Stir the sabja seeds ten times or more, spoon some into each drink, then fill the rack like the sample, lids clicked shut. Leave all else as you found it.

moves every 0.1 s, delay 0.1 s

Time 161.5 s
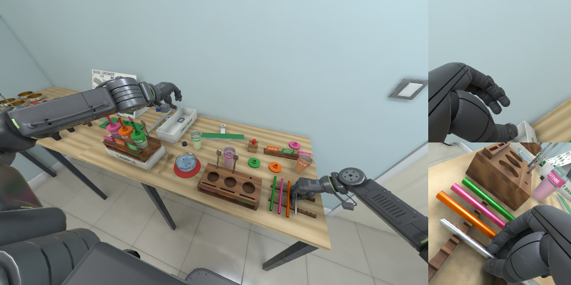C543 R587647322484599497408486537004t513531604i520548605m505548605r492533553l482533548e616587246 L465565373517586549473552419020t512477605i520444605m505444605r492466556l482467550e387548291 E519543

Ri499494498r500500498
Rr500500498l500500498
hold
Rt501510497i500496499r500500498l500500498
hold
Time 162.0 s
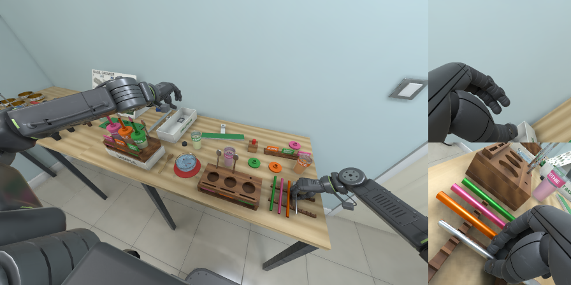C543 R587647322484599497408486537004t513531605i520547605m506547605r492533551l482533545e616587246 L465565373517586549473552419020t512477605i520444605m505444605r492466556l482467550e387548291 E519543

R500494499
R499484499m499495498r500501499l500501499
R495474501502500499500
R487467503505501497500e509485494
R477464508510503495500e510484493
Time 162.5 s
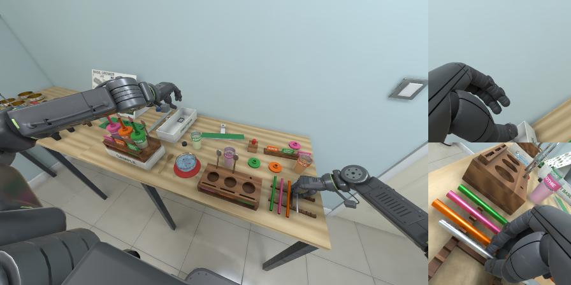C543 R586640322485599499408487537004t513531605i521547606m505547606r492534549l482534543e618585245 L465565373517586549473552419020t512477605i520444605m505444605r492466556l482467550e387548291 E519543

R466461512515504492500r500501499
R459460515518505491500
R455461516520505490500
R453465517520506490500
R453470517521506490500
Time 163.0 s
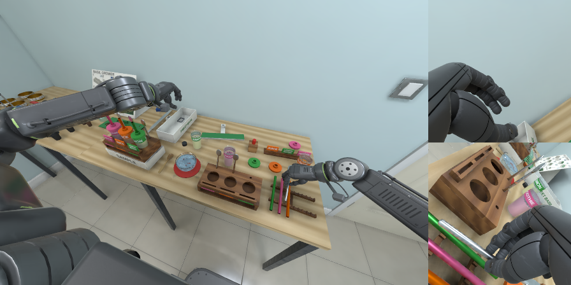C543 R571625329499598522409490541004t513531605i521547606m505547606r492535548l482534543e620578244 L465565373517586549473552419020t512477605i520444605m505444605r492466556l482467550e387548291 E519543

R452477517521505490500
R452483517521505490500
R452490517521505490500i498495498r500501499
R453493517521505490500
R456496516520505490500
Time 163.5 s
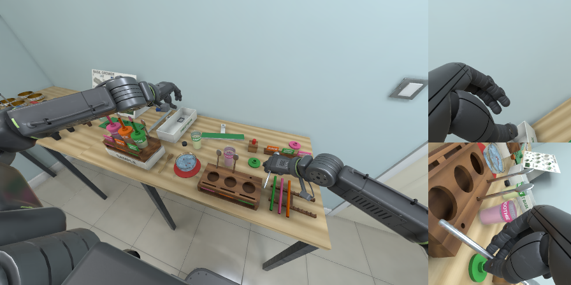C543 R553619337515587547411491545004t513531605i520547606m505547605r492536547l482534543e616581251 L465565373517586549473552419020t512477605i520444605m505444605r492466556l482467550e387548291 E519543

R462496515517505492500
R473498511513504494500
R485498506
R494499502504501498500
hold
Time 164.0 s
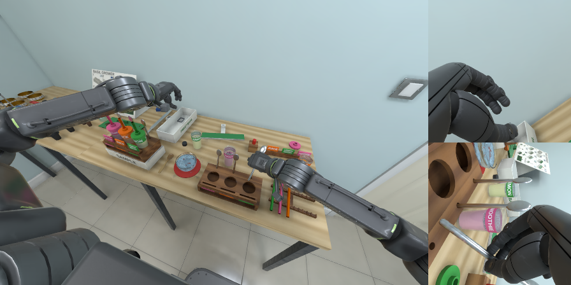C543 R542617342524577560412490547004t513531605i519547605m505547605r492536547l482534543e609588257 L465565373517586549473552419020t512477605i520444605m505444605r492466556l482467550e388548291 E519543

hold
hold
hold
hold
R501499498
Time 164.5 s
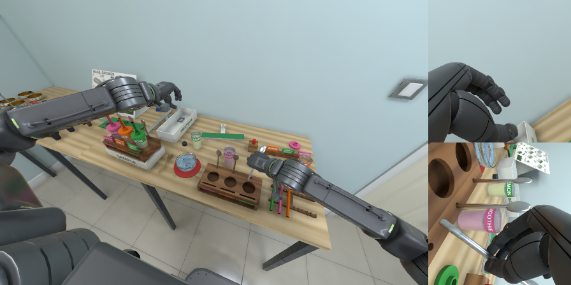C543 R542618342524576560412490547004t513531605i519547605m505547605r492536547l482534543e609589257 L465565373517586549473552419020t512477605i520444605m505444605r492466556l482467550e387548291 E519543

hold
hold
hold
R505505505500499499500
R510510512499498499500
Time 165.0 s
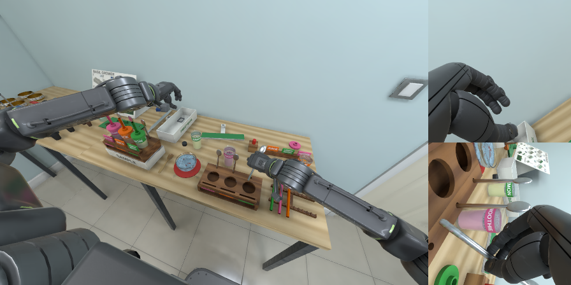C543 R542617342524576560412491547004t513531605i519547605m505547605r492536547l482534543e609589257 L465565373517586549473552419020t512477605i520444605m505444605r492466556l482467550e387548291 E519543

R513514517499498498500
R513514518499498498500
R511512515
R509510510
R506509507500499500500
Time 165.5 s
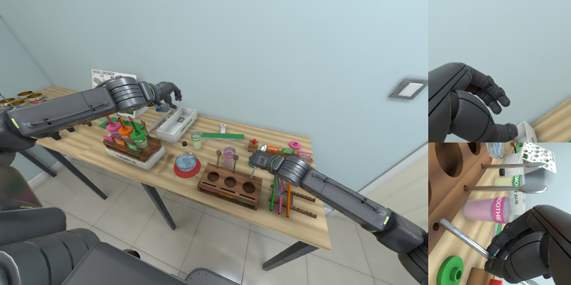C543 R547623349525576560411493545004t513531605i519547605m505547605r492536547l482534543e608588259 L465565373517586549473552419020t512477605i520444605m505444605r492466556l482467550e387548291 E519543

R505507504501499500500
R501503500506500496500
R498499495512500492500
R494496490517500489500
R492495487519500487500e496520487
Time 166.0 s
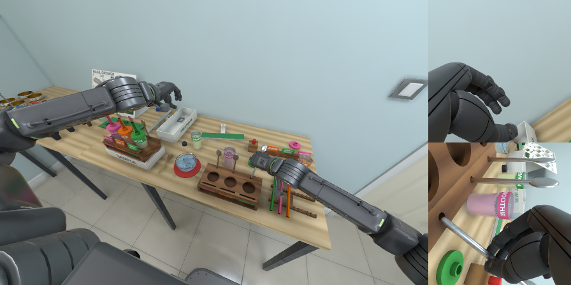C543 R547624349529569567410495544004t513531605i519547605m505547605r492536547l482534543e607591257 L465565373517586549473552419020t512477605i520444605m505444605r492466556l482467550e387548291 E519543

R492495486519500487500
R492495487520500487500
R492497487520500487500
R492498487520500487500
R492499486520500486500
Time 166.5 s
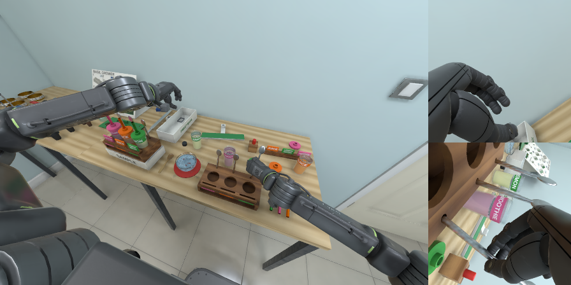C543 R545622346538545581410499543004t513531605i519547605m505547605r492536547l482534543e605598252 L465565373517586549473552419020t512477605i520444605m505444605r492466556l482467550e387548291 E519543

R492499486520500486500
R493501487520501486500
R493502487519501487500
R495502490514500491500
hold
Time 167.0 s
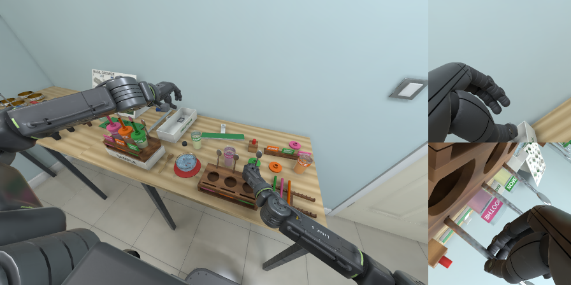C543 R542622341544515589410504544004t513531605i519547605m505547605r492536547l482534543e601608245 L465565373517586549473552419020t512477605i520444605m505444605r492466556l482467550e387548291 E519543

hold
hold
hold
hold
R499504497
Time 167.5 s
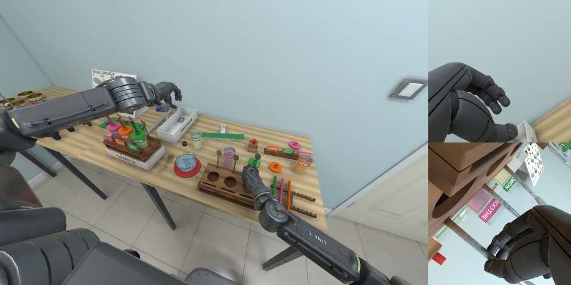C543 R541622340544510589410504544004t513531605i519547605m505547605r492536547l482534543e599610243 L465565373517586549473552419020t512477605i520444605m505444605r492466556l482467550e387548291 E519543

R498508496
R498512495
R499514496
R500516497
R500517498t500507498i500496499m500496498
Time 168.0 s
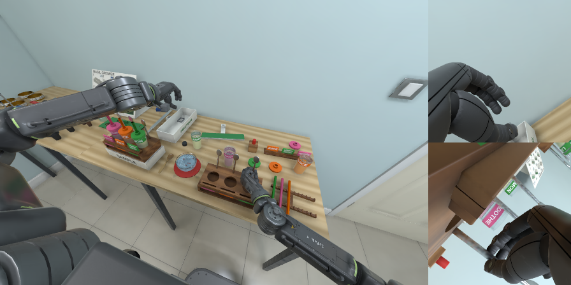C543 R540626339544510589410504544004t513531605i519547606m505547605r492536547l482534543e598612242 L465565373517586549473552419020t512477605i520444605m505444605r492466556l482467550e388548291 E519543

R500512499t500502499i500499499m500499499
Rt500499500i500501500m500501500
R501502499t500499500m500502500
Rt500499500i500502500m500502500
Rt500498500i500503500m500503500
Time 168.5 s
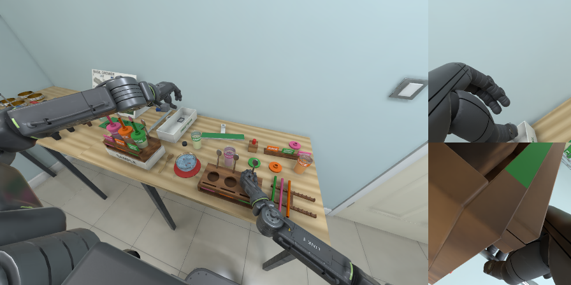C543 R540630339544510589410504544007t513529605i520549606m505549605r492536547l482534543e597614240 L465565373517586549473552419020t512477605i520444605m505444605r492466556l482467550e388548291 E519543

Rt500495500i500505500m500505500r500499501l500500501
Rt500496500r500499504l500499503
Ri500502500r500499503
Rr500499505l501499505
hold
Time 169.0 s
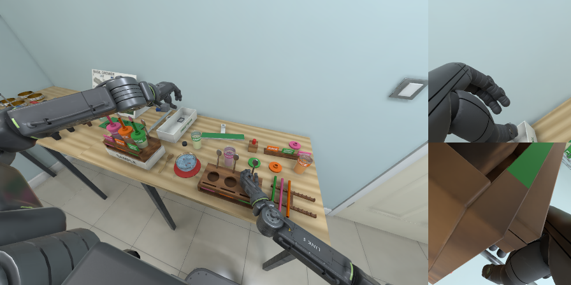C543 R540630339544510589410504544016t513525605i520554606m505554605r492535550l482533546e597614240 L465565373517586549473552419020t512477605i520444605m505444605r492466556l482467550e388548291 E519543

Rr500499504
Rr500500502l500500501
Rl500500501
hold
Rr500500501
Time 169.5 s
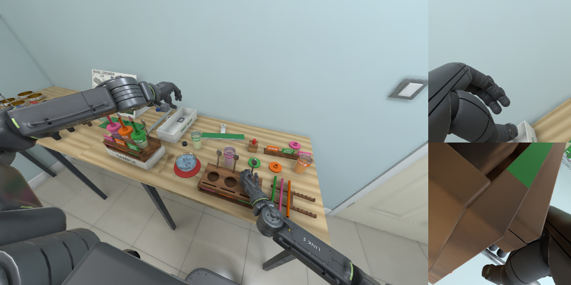C543 R540630339544510589410504544016t513525605i520554606m505554605r492534555l482533550e597614240 L465565373517586549473552419020t512477605i520444605m505444605r492466556l482467550e388548291 E519543

hold
hold
R496491489e504497501
R492481480t500498500i500502500m500502500
R491467474499502502500t500497500i500503500m500503500
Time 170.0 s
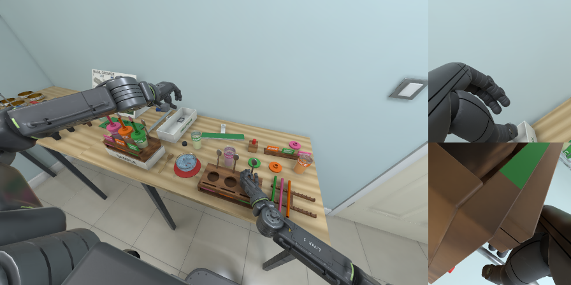C543 R539628337544510589410504543017t513524605i520554606m505554605r492534556l482533550e598613240 L465565373517586549473552419020t512477605i520444605m505444605r492466556l482467550e387548291 E519543

R495459472498503504500
R503465471496507508500
R511476471495510513500
R517487472494513516500
R521493476493515518500
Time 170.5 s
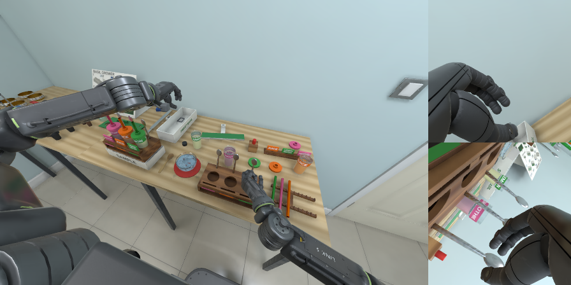C543 R541616326550520584414496552022t513522605i520557606m505557605r492534556l482533550e601612236 L465565373517586549473552419020t512477605i520444605m505444605r492466556l482467550e388548291 E519543

R524495482493515519500
R528496490492515519500e505498490
R532496500492515519500e507494496
R534497508492515519500e507493502
R537496515492515519500
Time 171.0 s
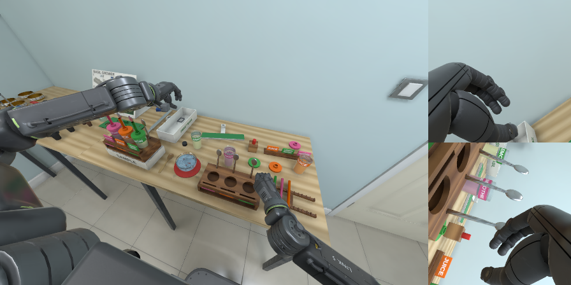C543 R551616322557541571428484567022t513522605i520557606m505557605r492534556l482533550e602612232 L465565373517586549473552419020t512477605i520444605m505444605r492466556l482467550e388548292 E519543

R538496520492515519500
R540496522492515518500
R540496523493515518500
R540496523493515519500
R540496524493515519500
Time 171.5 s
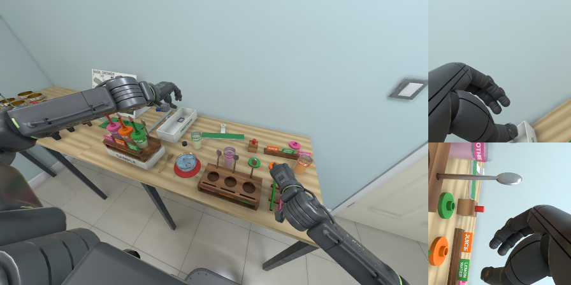C543 R567615331556565551451476584022t513522605i520557606m505557605r492534556l482533550e605608236 L465565373517586549473552419020t512477605i520444605m505444605r492466556l482467550e387548291 E519543

R541496524492515519500
R541495524492515519500
R541496523492515519500
R541496523493515519500
R541496523493514518500
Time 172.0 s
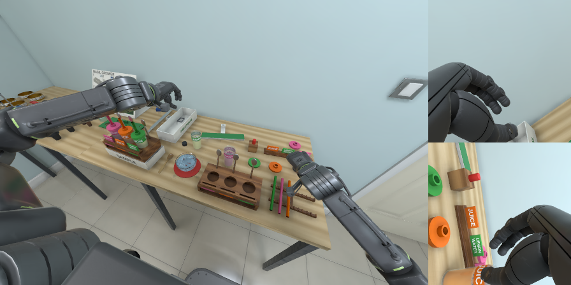C543 R582615340547582534474476593022t513522605i520557606m505557605r492534556l482533550e605606241 L465565373517586549473552419020t512477605i520444605m505444605r492466556l482467550e387548291 E519543

R541496523493514518500
R541496523493514518500
R541497523493515519500
R542497523492515519500
R542497523492515519500
